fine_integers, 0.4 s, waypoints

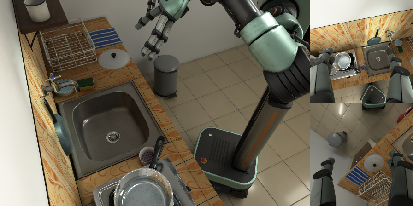R 656 -237 1162, 0 0 -100, 0 100 0, 126, tips 0 -75 146, 12 74 147, -12 74 147. L 423 503 1484, 54 41 -73, 52 -85 -9, 126, tips 0 75 145, 12 -74 147, -12 -74 147. Camera 208 1015 1866, 22 -61 -76, -94 -34 0
65636,-23675,116230,-7,-31395,28,12610,0,-7487,14560,1152,7361,14675,-1151,7361,14675,42340,50345,148433,-26031,-6854,-9774,12610,0,7491,14548,1151,-7383,14658,-1152,-7383,14658

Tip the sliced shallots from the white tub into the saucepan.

65653,-23707,116244,-2,-31405,17,12610,0,-7487,14560,1151,7360,14675,-1152,7360,14675,47702,50880,145641,-26681,-6451,-10728,11238,0,6098,14867,1151,-6264,14882,-1152,-6264,14882
